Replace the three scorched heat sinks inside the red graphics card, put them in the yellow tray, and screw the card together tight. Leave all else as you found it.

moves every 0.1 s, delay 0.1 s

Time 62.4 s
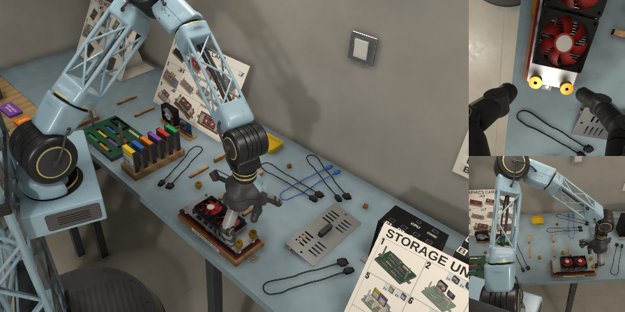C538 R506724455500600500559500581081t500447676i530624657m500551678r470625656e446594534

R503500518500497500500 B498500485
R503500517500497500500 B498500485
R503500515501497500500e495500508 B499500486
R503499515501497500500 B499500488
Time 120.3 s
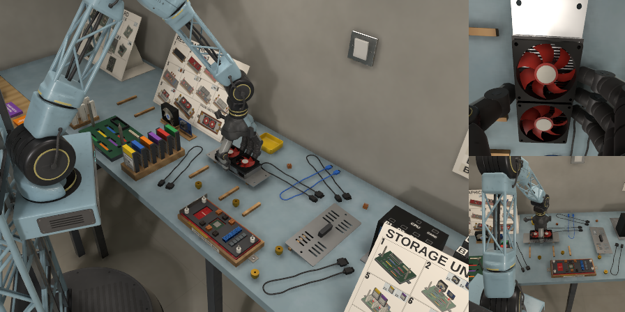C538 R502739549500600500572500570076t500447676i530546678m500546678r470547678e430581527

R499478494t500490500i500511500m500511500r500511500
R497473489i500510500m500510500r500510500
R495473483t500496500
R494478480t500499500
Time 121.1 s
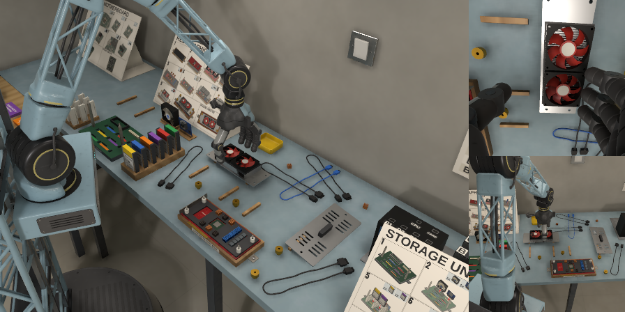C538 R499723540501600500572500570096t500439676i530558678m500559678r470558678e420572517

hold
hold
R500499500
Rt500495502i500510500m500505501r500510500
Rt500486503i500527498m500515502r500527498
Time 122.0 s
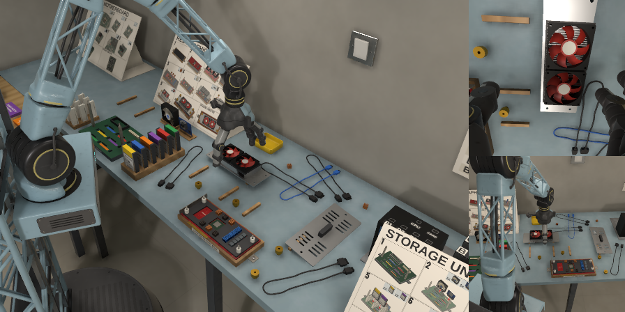C538 R500723540500600500572500570144t500417679i530607669m500584680r470607669e420572517

Ri500507495r500506496
Rr500504497
R500500499t500500499i500505496m500498499r500505496
R499500493t500504500m500495500r500504497
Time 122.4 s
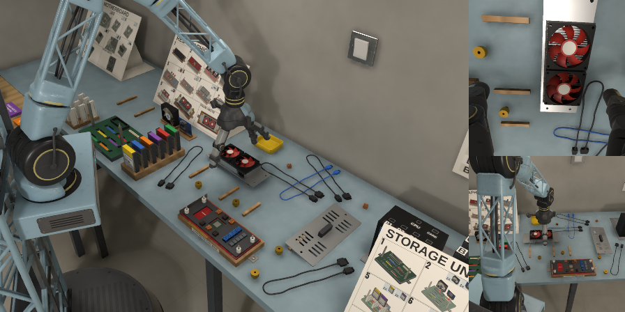C538 R500723539500600500572500570152t500408676i530622659m500590678r470621660e420572517

R498500485t500508500m500492500
R496501473501500500500t500510500m500491500
R494501464501500499500t500510500m500490500
R493501457501500499500t500509499m500490499
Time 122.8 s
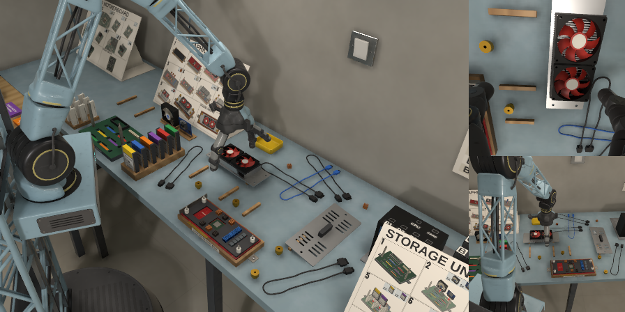C538 R498724531500600501572499570139t500418676i530624657m500580679r470625657e420570511

R492501452501500499500t500507499m500490499
R492502450501500499500t500506500m500490500
R492502449501500499500t500506500m500490500
R492502450t500507500m500489500
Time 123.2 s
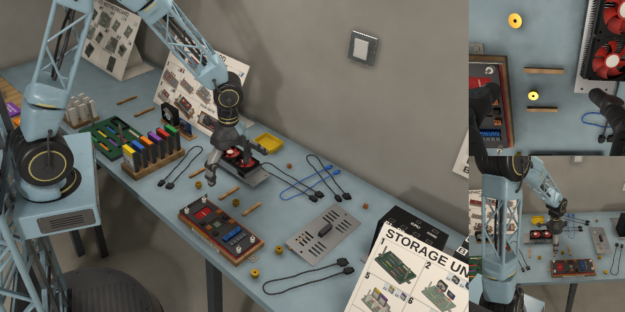C538 R495724511502600503572496570117t500426676i530624657m500567678r470625657e418567501

R492502450500500499500t500508500m500489500
R492501450500500499500t500509500m500489500e497496483
R492501451501500499500t500509500m500489500e498497483
R494502456t500509499m500489495
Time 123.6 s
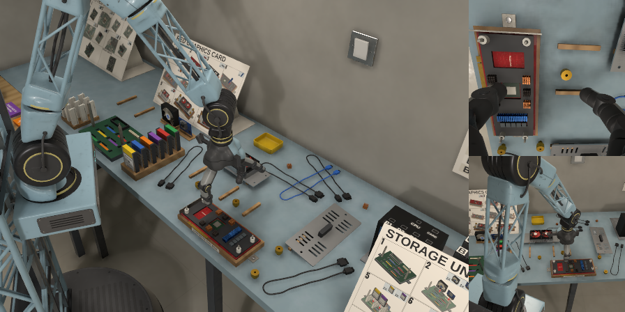C538 R492725490504600504571494570095t500435676i530624657m500553678r470625657e417565492

R494502462t500509500m500488490
R496500472500500500500t500509500m500489486
R497500482t500509500m500490487
R498500491t500509497m500491492
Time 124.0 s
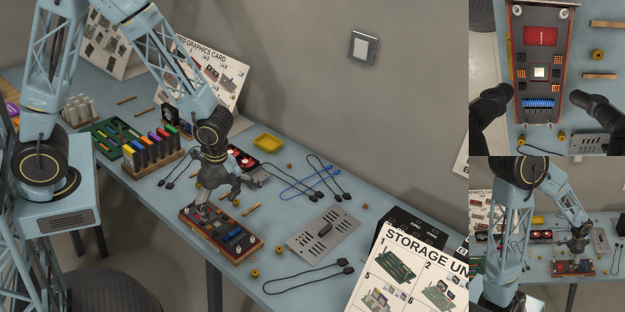C538 R490725475505600505571493570069t500445676i530624657m500537665r470625657e417565487

Rt500510493m500491497
R500500500t500511487m500490499
Rt500511485m500495500
Rt500510489m500495500
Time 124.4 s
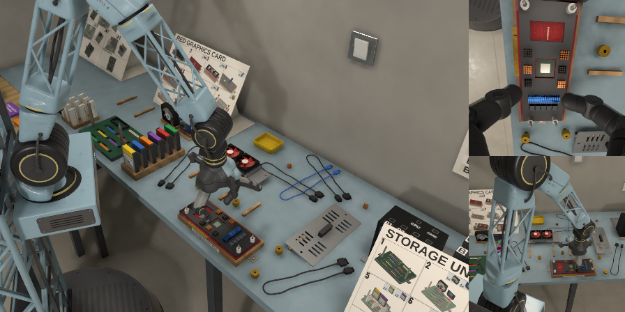C538 R489725474505600505571493570047t500457669i530624657m500527660r470625657e417564487

Rt500509494m500496500
Rt500507498
Rt500506500
Rt500505501
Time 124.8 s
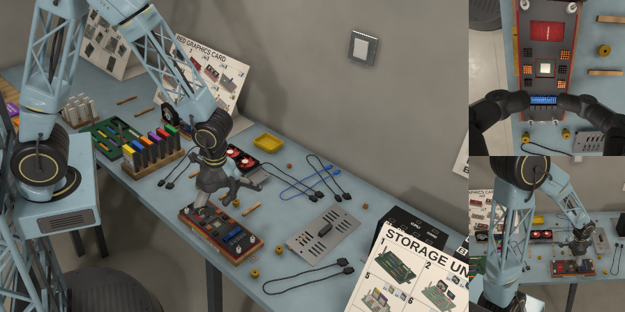C538 R489725474504600505571493570029t500469657i530624657m500521660r470625657e417565487

Rt500506501
R498505496
R496511491t500501499i500499501m500497499r500499501
R494519485t500500499i500501500m500501500r500500501
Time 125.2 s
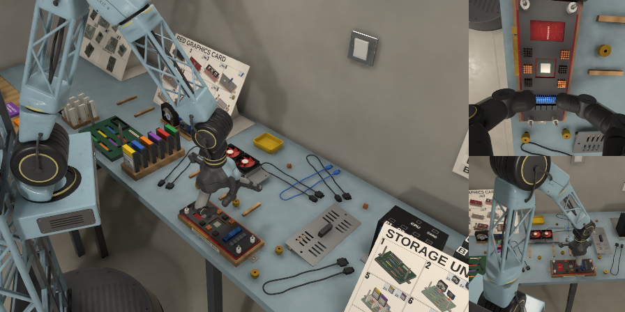C538 R489727473504600505571493570022t500475658i530624657m500521660r470625657e419565486

R493524482t500501500m500501500
R494524485
R497519492
R498511497t500501500r500501499
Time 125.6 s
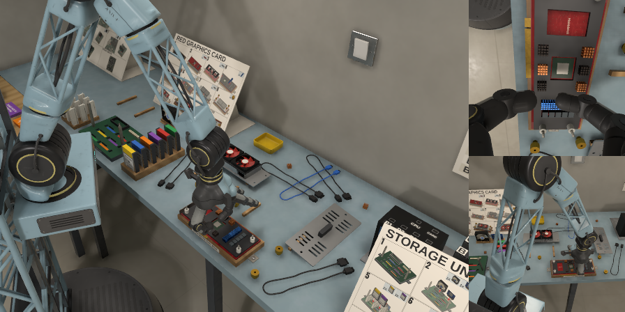C538 R487736466504600505571493570022t500476658i530625656m500521660r470624658e427569483

hold
hold
hold
R500504501500500499500
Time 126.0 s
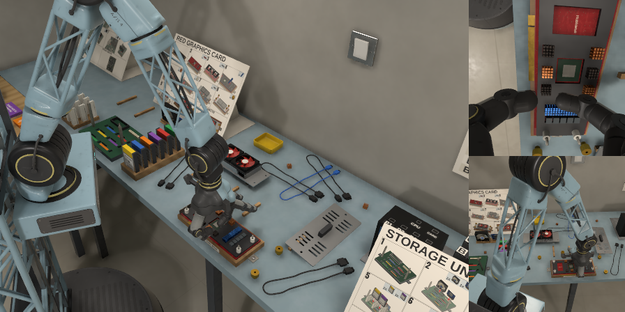C538 R486738466504600505571493570021t500477658i530625657m500521660r470623658e428569483

R500508501
R500509501
R501507501
hold
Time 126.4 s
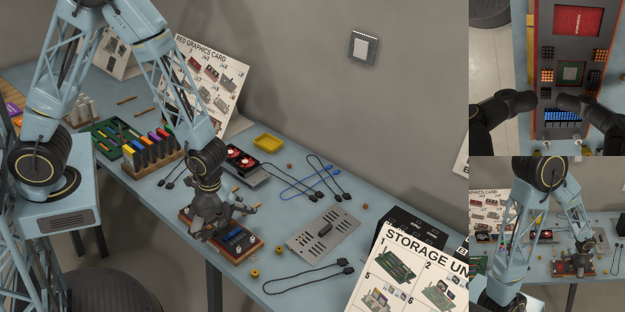C538 R486741466505600505571493570021t500477658i530625657m500521660r470623658e430570482

hold
hold
Rt500503500m500497500
Rt500505500m500495500
hold
